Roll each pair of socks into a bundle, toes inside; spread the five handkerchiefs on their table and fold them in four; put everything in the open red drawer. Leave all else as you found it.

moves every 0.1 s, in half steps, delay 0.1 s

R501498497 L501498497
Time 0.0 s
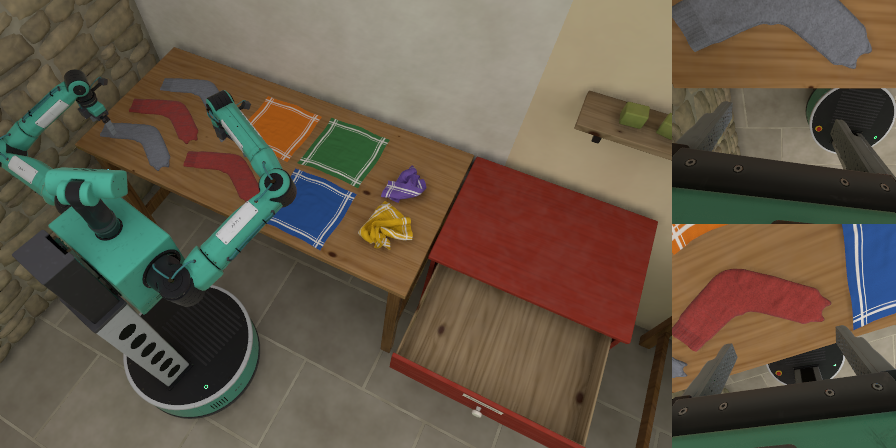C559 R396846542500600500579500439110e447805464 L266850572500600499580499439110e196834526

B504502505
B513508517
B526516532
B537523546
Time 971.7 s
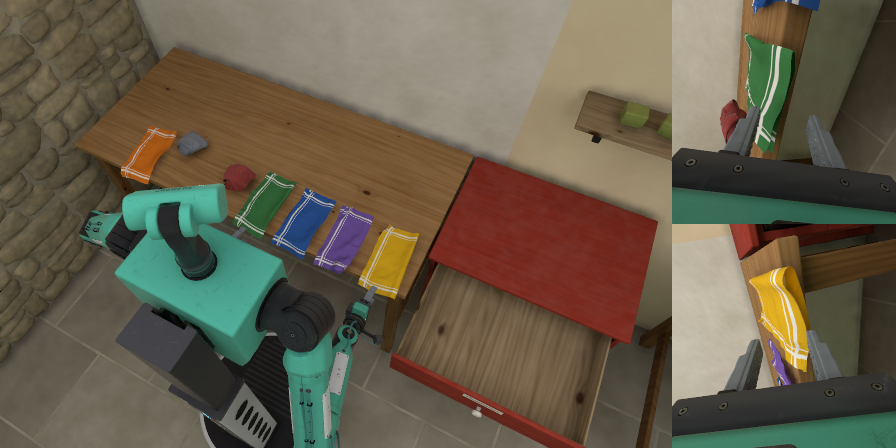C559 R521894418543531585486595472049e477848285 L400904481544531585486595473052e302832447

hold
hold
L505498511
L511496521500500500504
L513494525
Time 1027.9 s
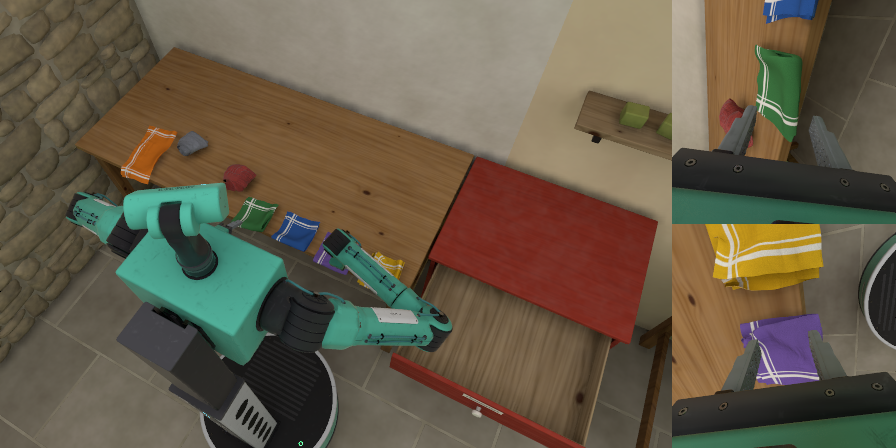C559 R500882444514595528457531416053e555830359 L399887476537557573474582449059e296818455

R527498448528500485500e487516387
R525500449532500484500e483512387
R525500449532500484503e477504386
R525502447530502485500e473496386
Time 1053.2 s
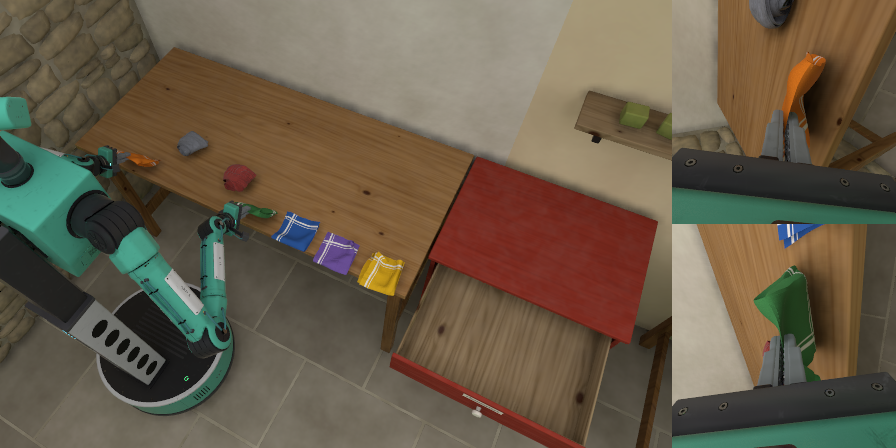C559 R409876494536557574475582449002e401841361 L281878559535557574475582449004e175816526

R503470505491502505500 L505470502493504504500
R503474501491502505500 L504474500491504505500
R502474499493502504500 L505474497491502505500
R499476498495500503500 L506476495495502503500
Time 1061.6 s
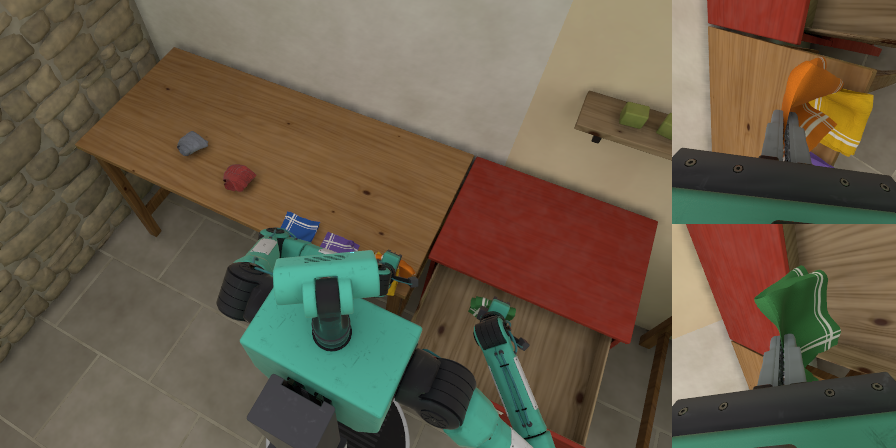C559 R611854390533571563467571437002e616832267 L538856428532571563467571438004e440840435

B500487500
B500492500
hold
hold
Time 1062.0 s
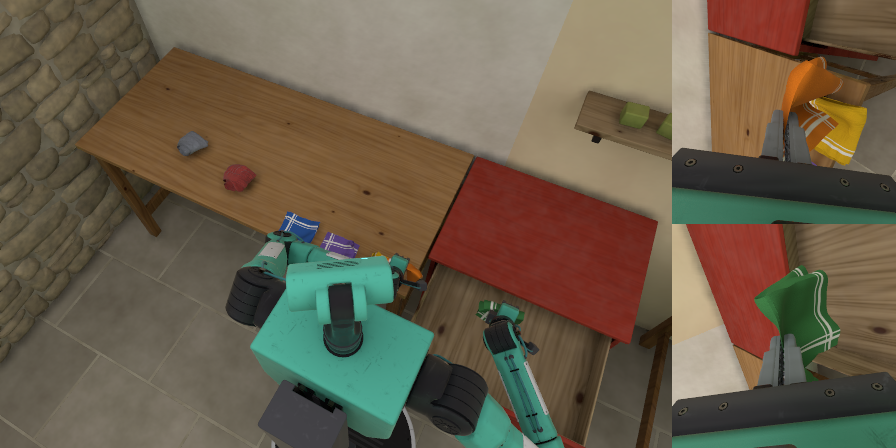C559 R617854387533571563467571437002e622832264 L544856425532571563467571438004e446840432

hold
hold
hold
hold
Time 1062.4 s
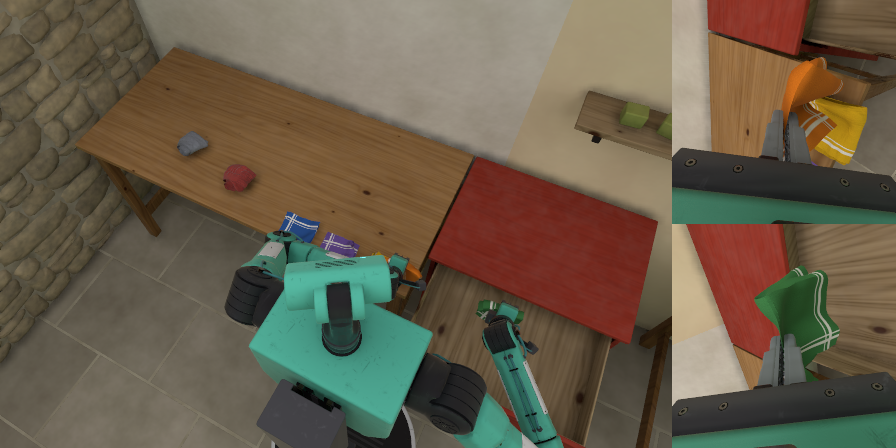C559 R617854387533571563467571437002e622831264 L543856425532571563467571437004e446840432

hold
hold
hold
R497502499
R497506499e499510503 L497498499e504506503
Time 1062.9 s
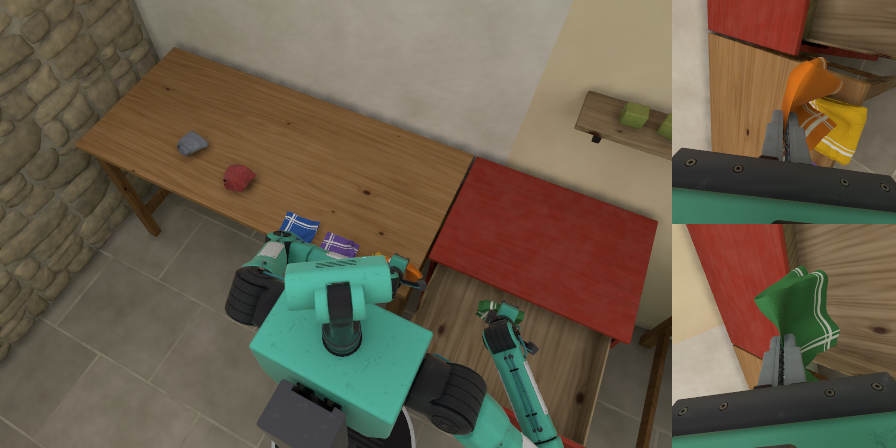C559 R617854387533571563467571437002e622831264 L544856425532571563467571438004e446840432

R497512499e502518504 Le506512504
R497516499e502522504 L497496499e507516505
R497520499e501524502 Le510518506
R497524499e501528502 Le513520507
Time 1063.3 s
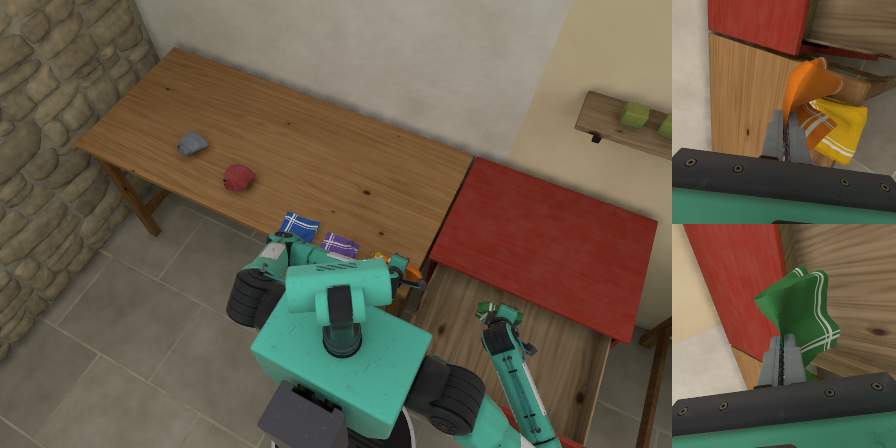C559 R617858387533571563467571437002e622834264 L544856425532571563467571438004e447843432

R497528499e501532502 Le513522509
R497530499e502534504 Le513524509
R497532499e502536504 L497498499e515526508
R497532499e501536502 Le515526508
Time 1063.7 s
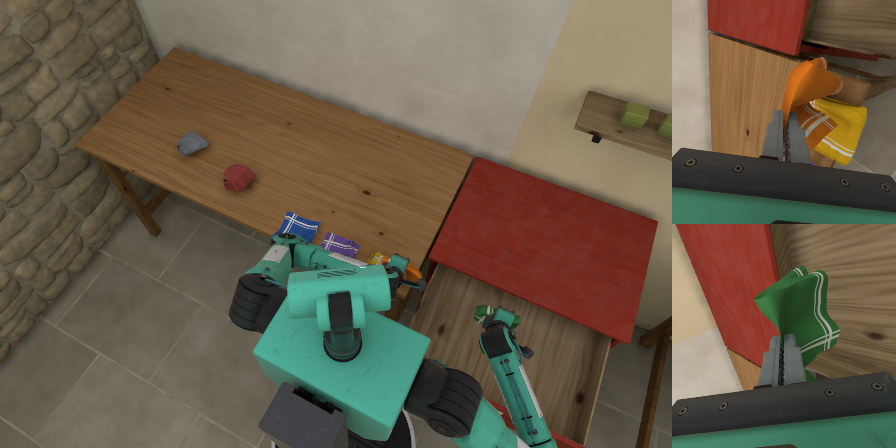C559 R617865387533571563467571437002e622841264 L544856425532571563467571437004e450848434

R497532499e501536502 Le515524508
R497530499e501534502 Le515524508
R497530499e501534502 L497498499e515522508
R497526499e501532502 Le514520506
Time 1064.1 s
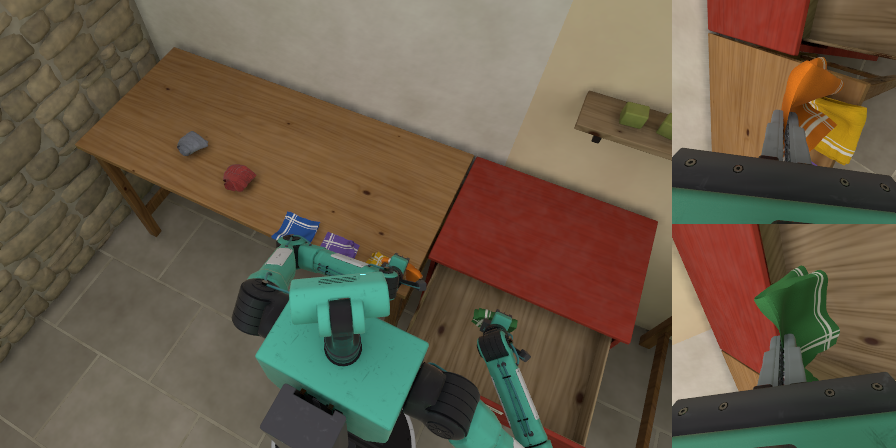C559 R617871387533571563467571437002e622849264 L544856425532571563467571437004e453853435

R497524499e501528502 L496500500e513508516
R497520499e501524502 Le511478535
R497516499e501518502 L496500497e509464540
R497510499e501514502 Le507470530
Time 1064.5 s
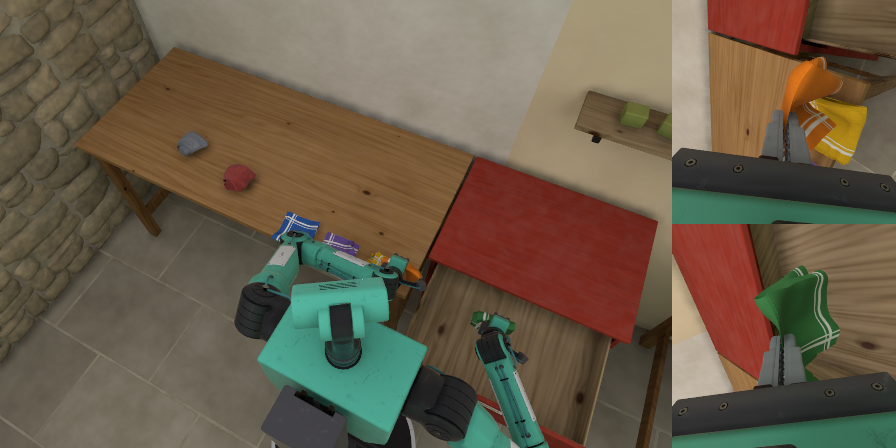C559 R617878387533571563467571437002e622855264 L543856425532570563468571437004e456854440

R497506499e501508502 L497500499
Re501504502
hold
hold
R516518514489500505500
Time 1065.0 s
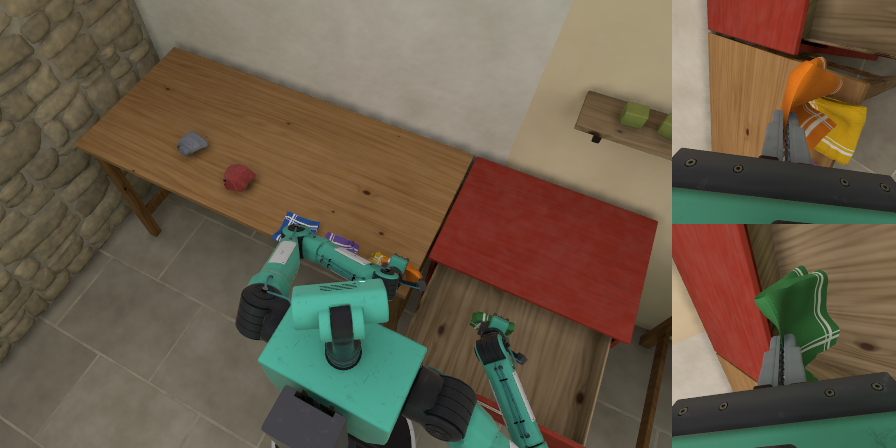C559 R617879387533571563467571437002e622856264 L543856425532571563468571437004e457850444

R533538530479500511500
R541544537475500513500
R540544538475500513500
R539542536477500512500
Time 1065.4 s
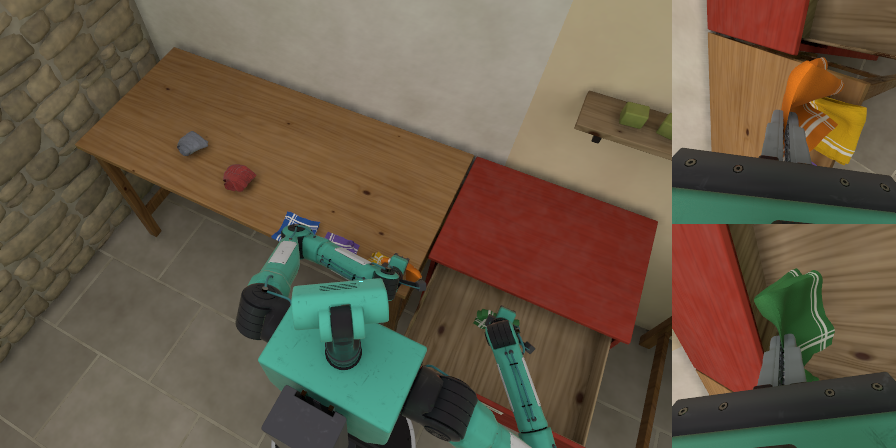C559 R624887394527581551462558428002e625858273 L544856425532571563467571437004e457850443

R538542535477498512500
R538542535475498513500
R539542536475500513500
R541540535477500512500e508504577
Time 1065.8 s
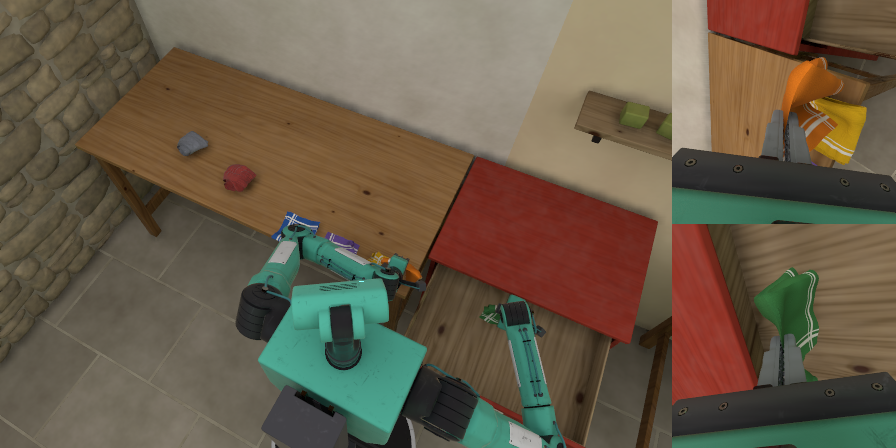C559 R633897402518592535458540418002e627861288 L543856425532571563468571437004e458850443

R536538531479500511500e508500572
R521522519486500507500
hold
hold
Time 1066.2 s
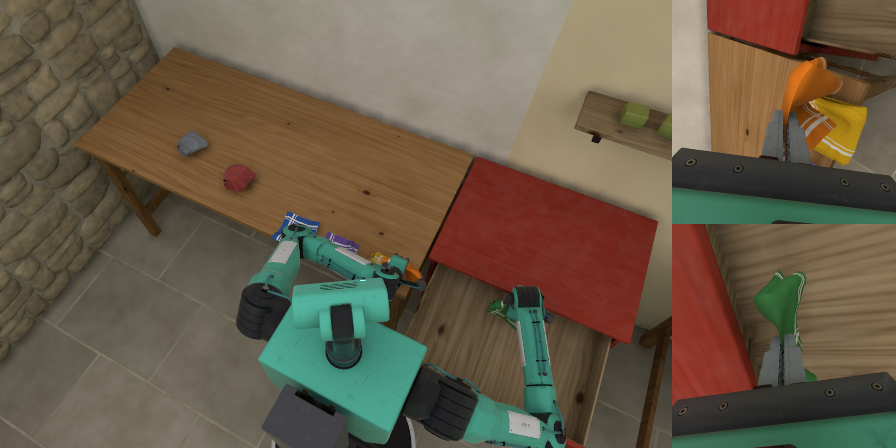C559 R640904408511597523456525414002e628862302 L544856425532571563467571437004e458850443

hold
hold
hold
hold
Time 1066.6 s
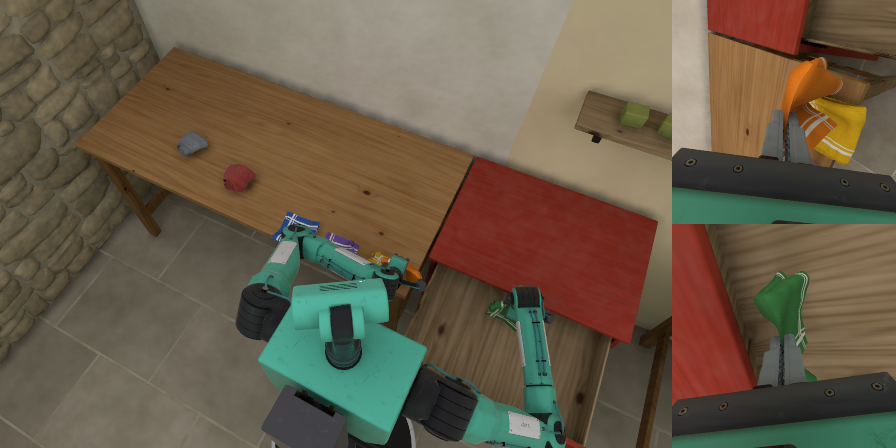C559 R639904407511597523456526414002e628862302 L543856425532571563468571437004e458850443

hold
hold
hold
hold
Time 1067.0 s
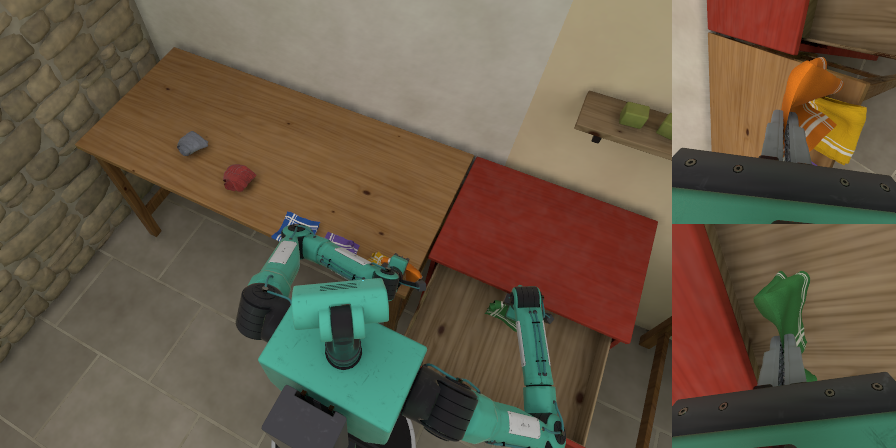C559 R639904408511597523456526414002e628862302 L543856425532571563468571437004e458850443

hold
hold
hold
hold
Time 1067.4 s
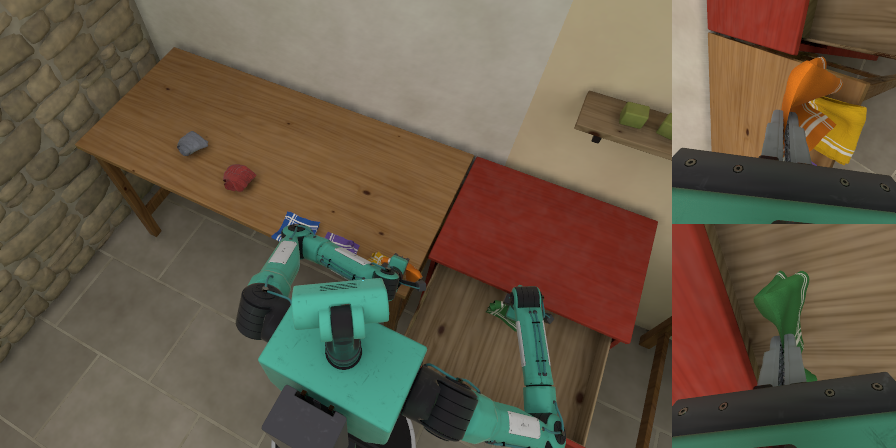C559 R639904407511597523456526414002e628862302 L543856425532571563468571437004e458850443

hold
hold
hold
hold
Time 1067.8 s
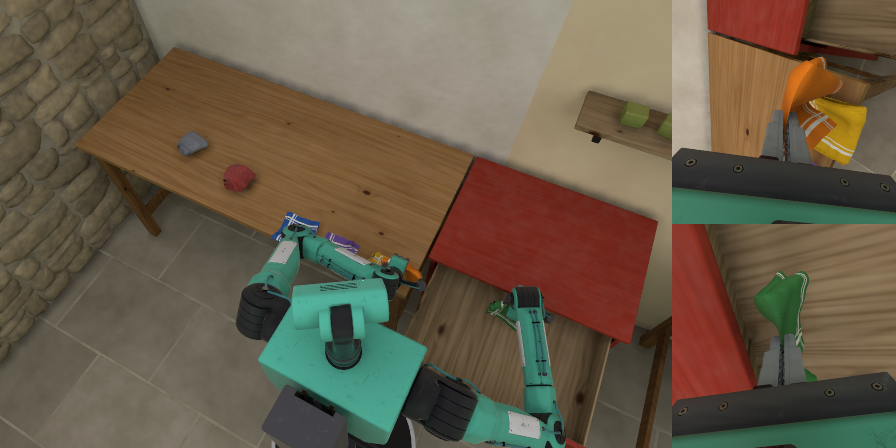C559 R639904407511597523456526414002e628862302 L543856425532571563468571437004e458850443

R504512507
R510528515
R510532515
R507530510
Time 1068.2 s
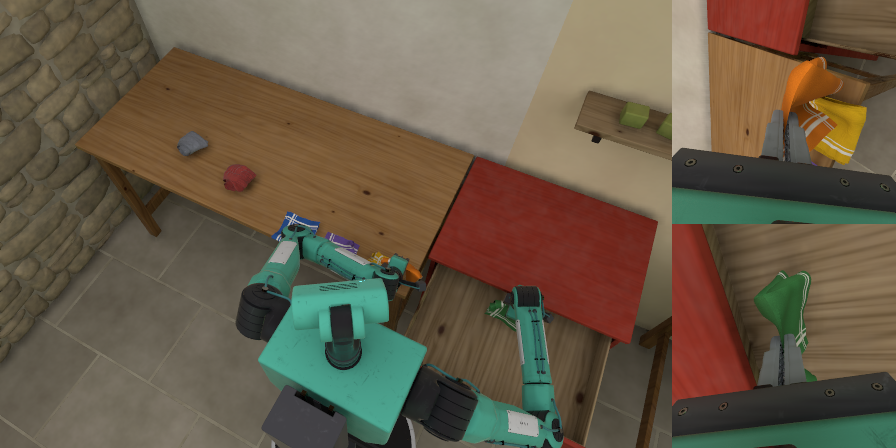C559 R641908410511597523456525414002e628863304 L543856425532571563468571437004e458850443

R503526505
R501524502
R497524499501500497500
R495524494504500498500
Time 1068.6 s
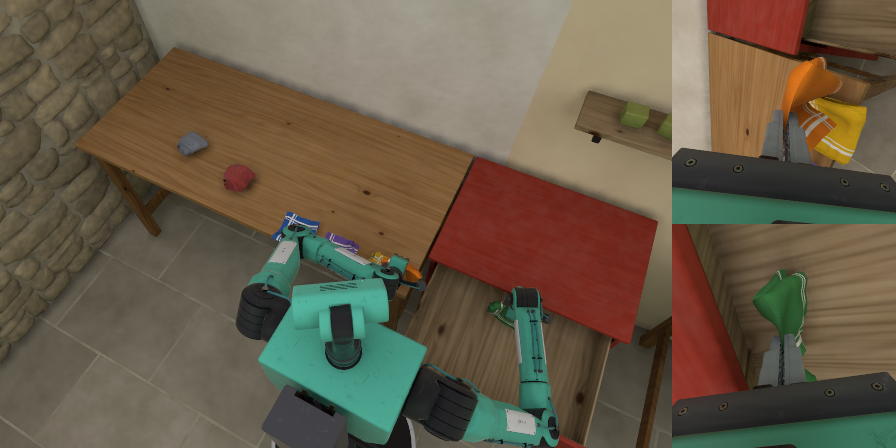C559 R642914411512597523456526414002e626865305 L543856425532571563468571437004e458850443

R492520488505500497500
R491516487505500497500
R489516483507500496500
R490512480512500494500
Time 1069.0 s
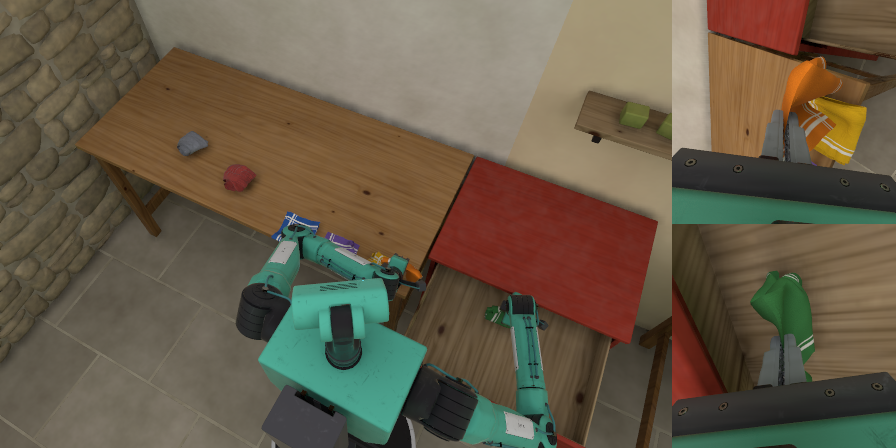C559 R641919409513596526456529415002e624866301 L543856425532571563468571437004e458850443

R487510475514500493500
R484510472514500493500
R481512472512500494500e492498454
R484512472512500494500 L497498499
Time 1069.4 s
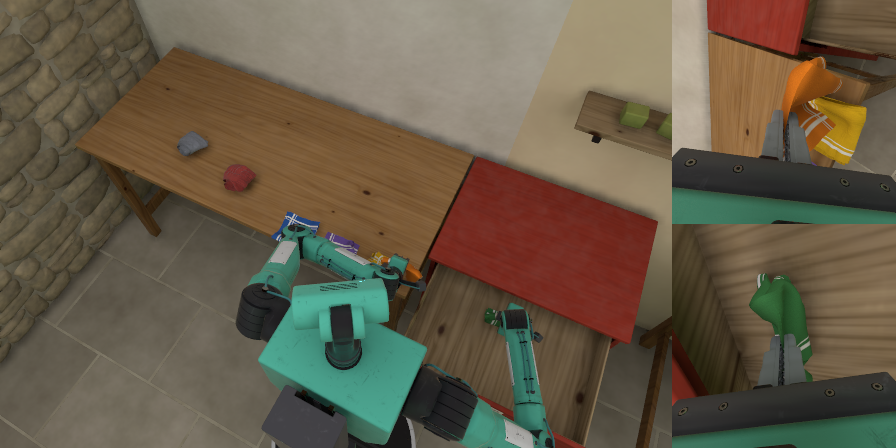C559 R638923403518591536458541419002e622867291 L543856425532571563468571437004e458850443

R487512475514500493500
R485516476516500492500
R485518476516500492500
R486518478514500493500
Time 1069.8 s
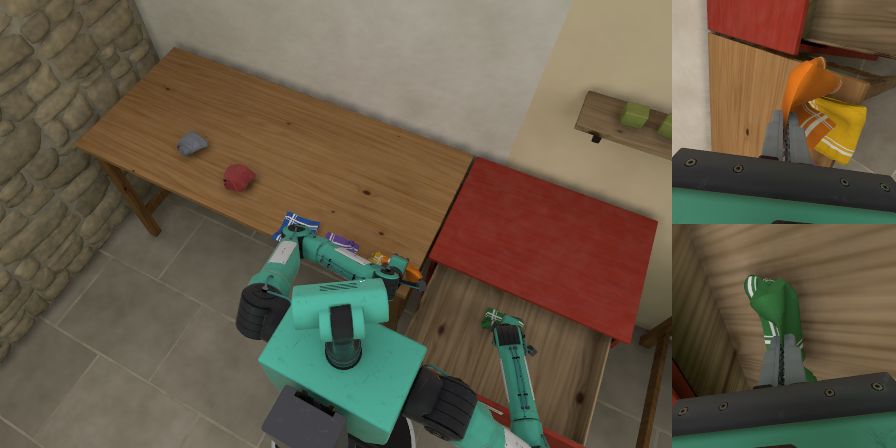C559 R635926398523586546461552424002e619867281 L543856425532571563468571437004e458850443

R486520478514500493500
R487520480514500493500
R491512487509500495500
hold
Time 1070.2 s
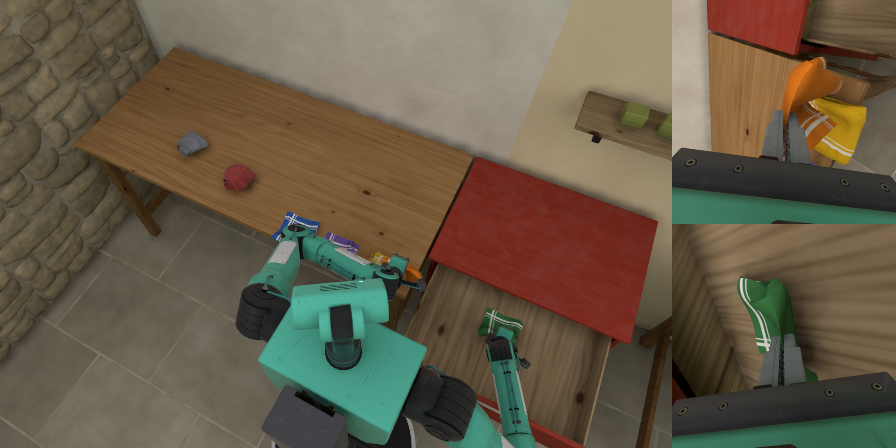C559 R633930394527580554464560429002e614868272 L544856425532571563468571437004e458850443

hold
hold
hold
hold
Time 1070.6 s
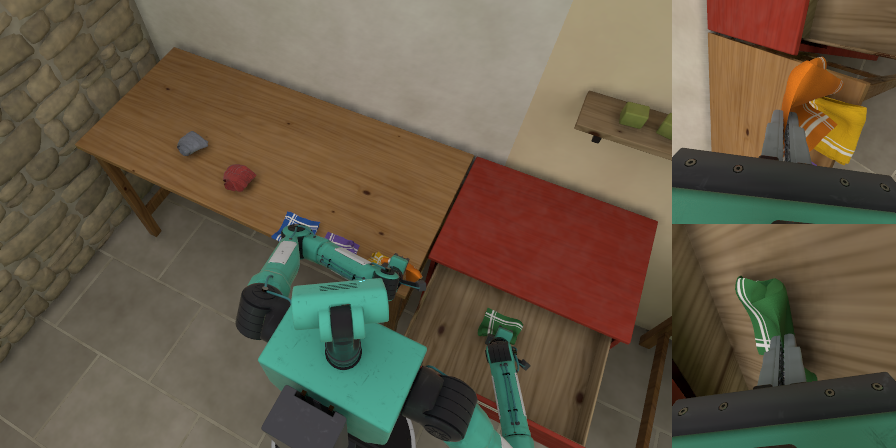C559 R633931393527579555464561430002e613869272 L544856425532571563468571437004e458850443

hold
R498496501501502497500
hold
R497498499500500500500
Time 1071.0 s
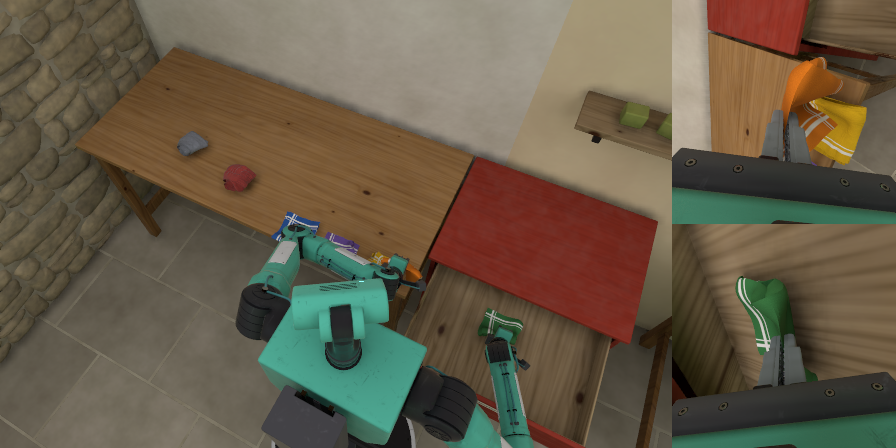C559 R633931393528579555464562430002e612869272 L544856425532571563468571437004e458850443

hold
hold
hold
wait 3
R495506494502500499500
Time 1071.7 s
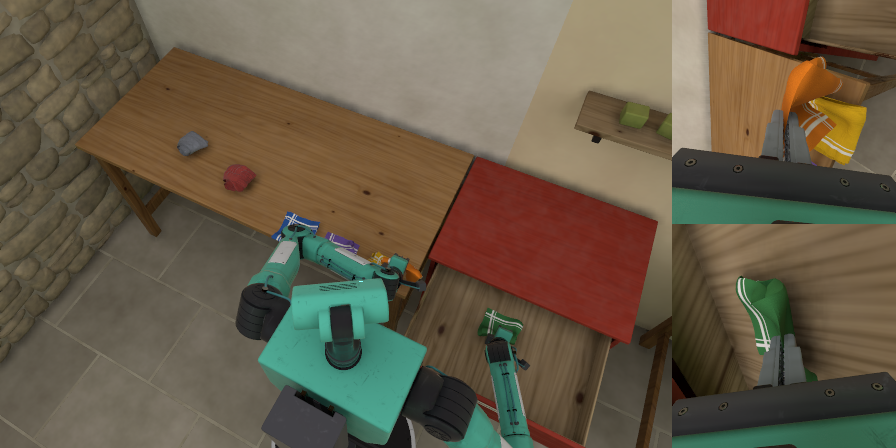C559 R633931393528579555464561430002e612869272 L543856425532571563468571437004e458850443

R491512487504500498500
R490516485504500498500e492502488
R490516485504500498500
R493516486
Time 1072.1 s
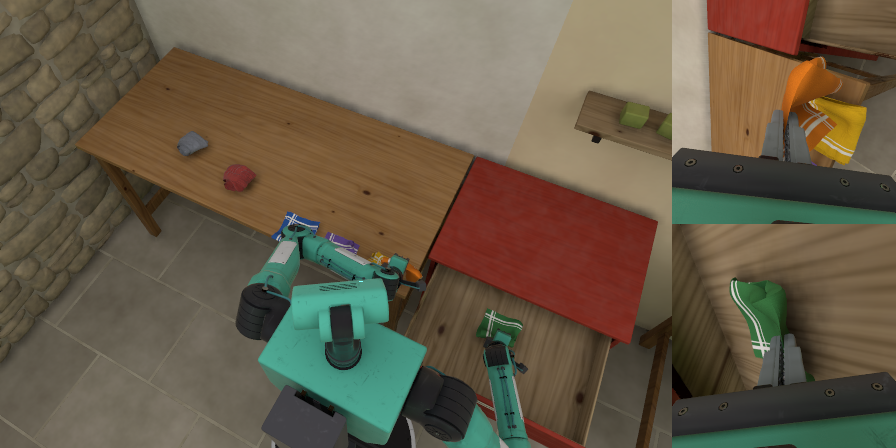C559 R632933391529578556464563431002e611869269 L543856425532571563468571437004e458850443

R494514488504500498500
R492516488
R490516489
R492516488
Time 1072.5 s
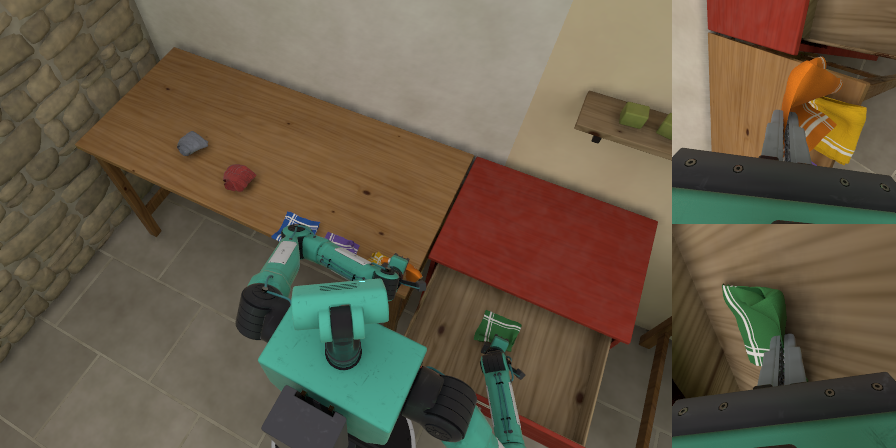C559 R631937388529576558465565432003e608870267 L543856425532571563468571437004e458850443

R493514490
R495510491
hold
hold
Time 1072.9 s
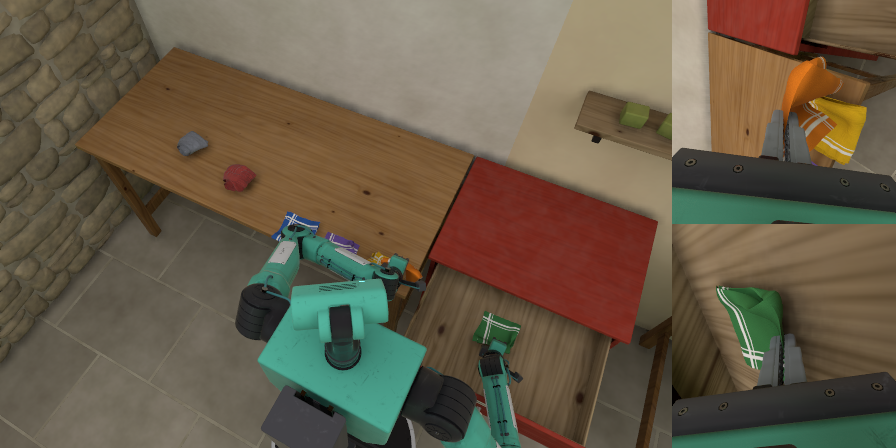C559 R630939387530575559465566433003e606871266 L543856425532571563468571437004e458850443

hold
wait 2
R499506498494500501510
R501504502494500501513
R501504502496500502500
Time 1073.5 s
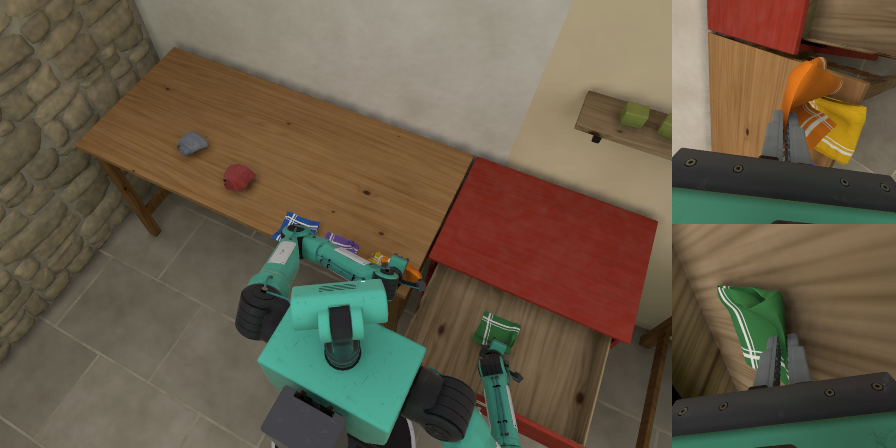C559 R630939388530575558466566433014e606871266 L543856425532571563468571437004e458850443

R500504500498500501509
R501502502
R499506498
R496504493
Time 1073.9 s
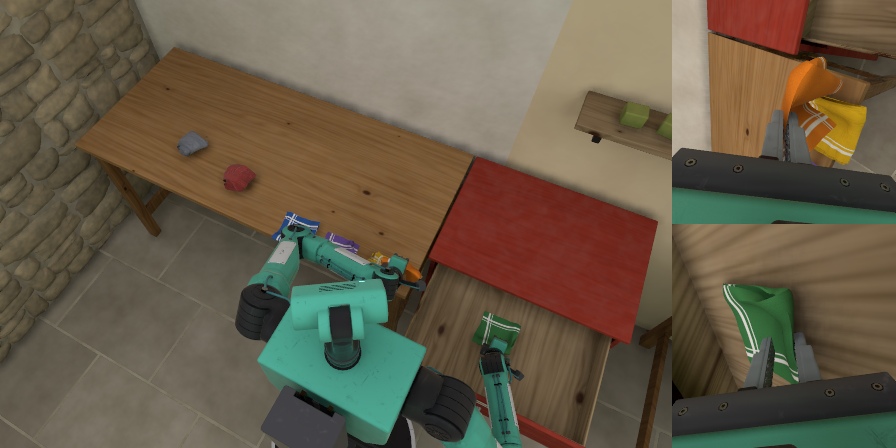C559 R630938388530576558466565432022e607871267 L543856425532571563468571437004e458850443

R493504486
R489502479
R485502476496500502503e502490486
R485500476e503490487
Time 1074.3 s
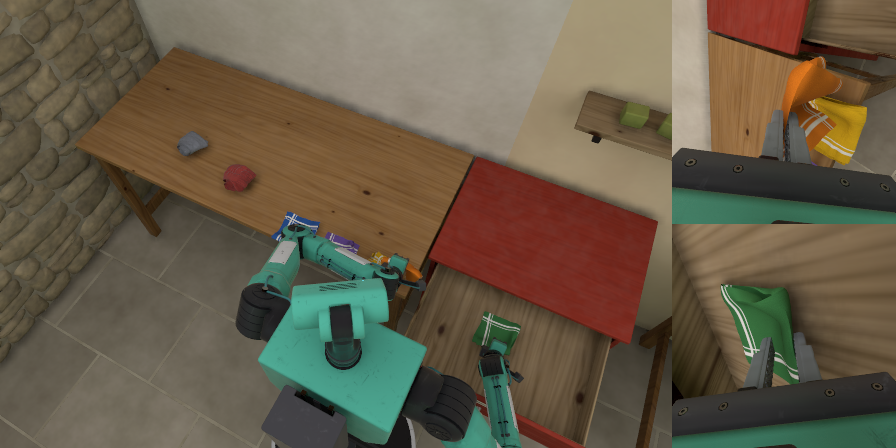C559 R629938386530576558466565433022e606870265 L543856425532571563468571437004e458850444

R488500477e500492487
R487500480e497494486
R488496481500502500506e498494487
R492476488e507490487
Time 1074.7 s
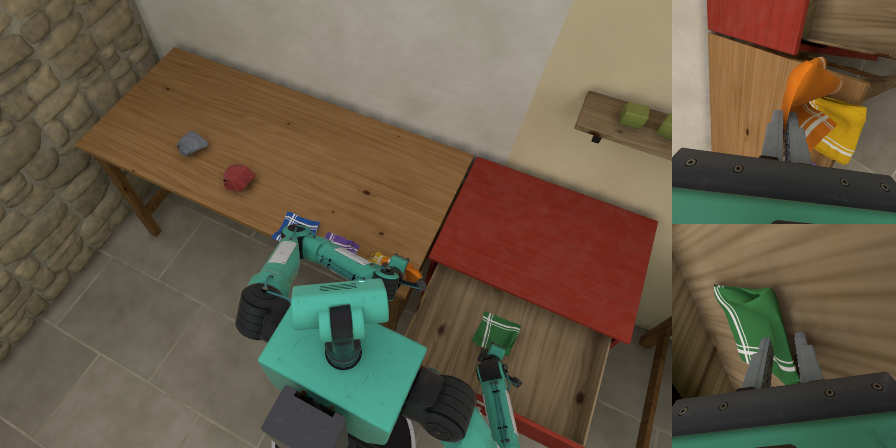C559 R627937382529576558465565432029e606869261 L543856425532571563468571437004e458850443

R495456494498500501505e516484492
R500444500e521480494
R500444500500500500505e522480495
R498444501
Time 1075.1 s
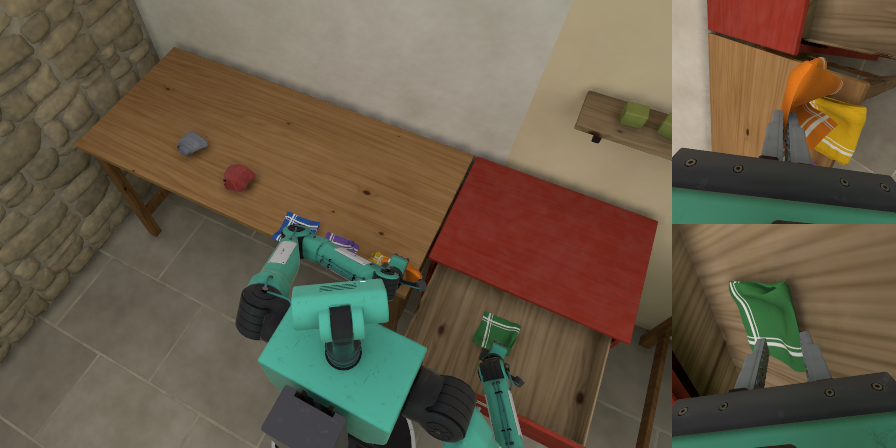C559 R627929381529577557465564432040e608865259 L544856425532571563468571437004e458850443

R498448501
R498466501
hold
hold
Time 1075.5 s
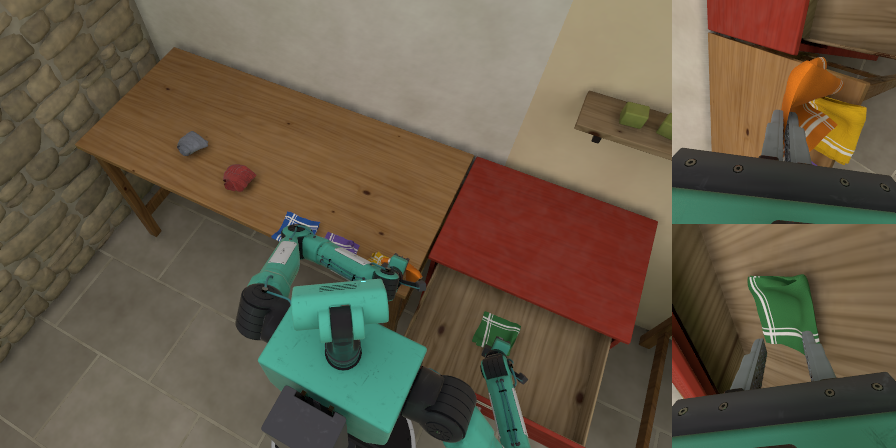C559 R626920381529577557465564432040e612862258 L543856425532571563468571437004e458850444

hold
hold
R502472490504500498503 L523500488496500502500e530478507
R506446481505500497507 L549502477493500504500e559470506
R508438476505500497500 L561504475491500505500e566484493
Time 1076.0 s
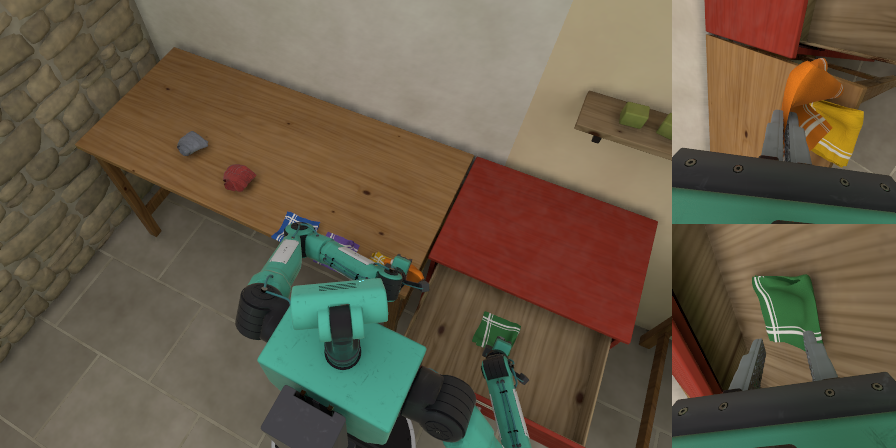C559 R627916380530575559465566433047e612861256 L547856424532572562467569436004e460848444

R508438476507500496503 L561508478489500505500e562500484
R506436477506500495500 L559510483489500505500
R504436478506500495503 L558510486490500503500
R504438478507500496500e514452470 L557510489490500503500
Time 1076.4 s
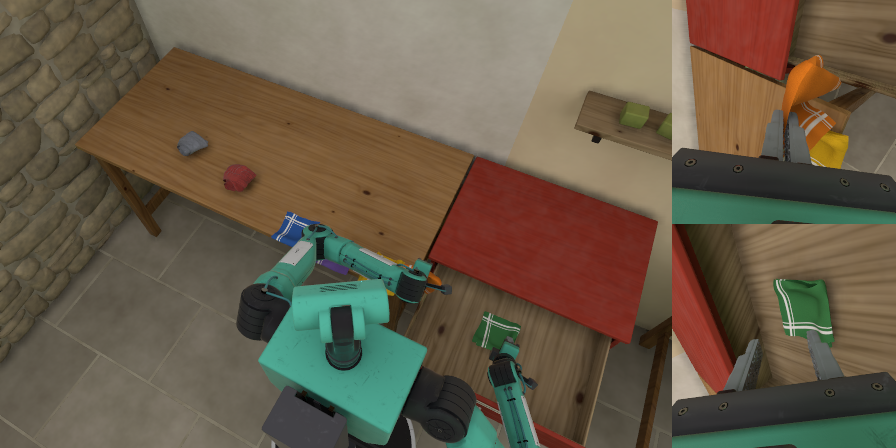C559 R629904375532572561467569436050e616852249 L559858420528577557464564432004e474847441

R506438477507500496504e514448470 L558514491491502505500
R506438477507500496500e510452470 L562518493489502505500
R506438477507500496503e504456469 L565524496485500506500
R506438477507500496500e500456469 L570530500483500506500
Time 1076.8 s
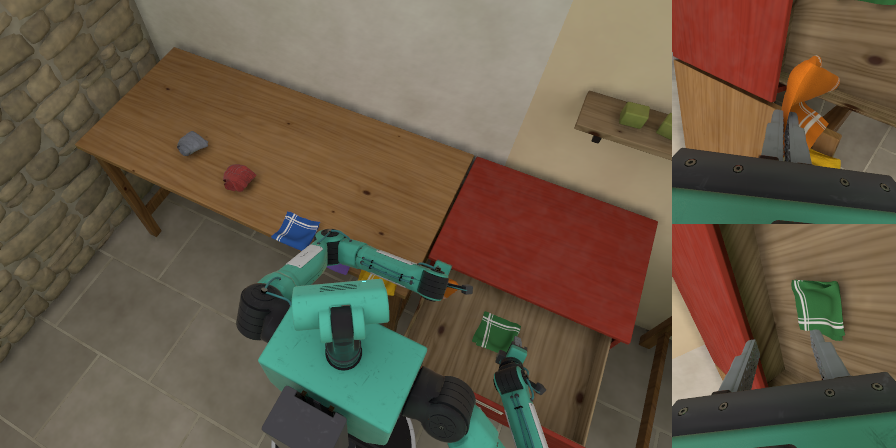C559 R631889369533568566469574440060e618841242 L575863418525583550462556426004e485847437

R505442479507500496500e494462471 L573536506484500508500
R503464487 L570542509484500508500
R500486496501500497500 L563546513483502506500
L551548517483502506500
